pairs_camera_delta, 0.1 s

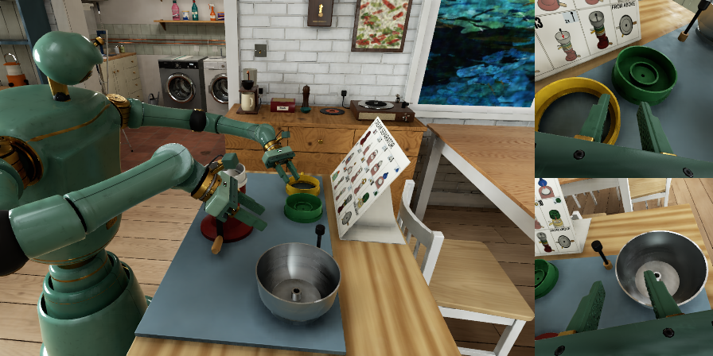R -18 85 691, 79 51 34, 8 46 -89, 50. L 86 0 1127, 47 80 -36, -82 25 -51, 36. Base. Camera 593, 1 -89 -45

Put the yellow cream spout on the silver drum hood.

R: position x=+0 y=+0 z=+0 | L: position x=+1 y=+11 z=+7 rotation rx=-0.2 ry=+0.3 rz=-0.6 | base forward=+0 left=+0 turn_left=+0.0
